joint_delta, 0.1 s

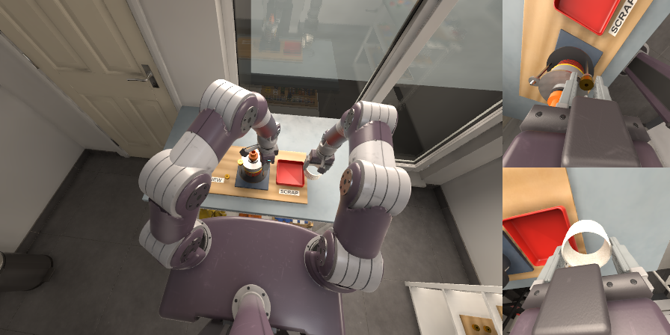R joints 7 48 28 80 0 24 -7, 483 -241 103, 0 0 -100, -1 -100 0, 84. L joints -27 30 32 87 0 31 -46, 424 1 194, 1 0 -100, -96 -28 -1, 33. Torso joints 846. Base. Head 7 60. Camera 10 7 885, 49 6 -87, 12 -99 0

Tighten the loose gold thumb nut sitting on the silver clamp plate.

R500499500501500500500490 L501499500502506498804500 B500500500
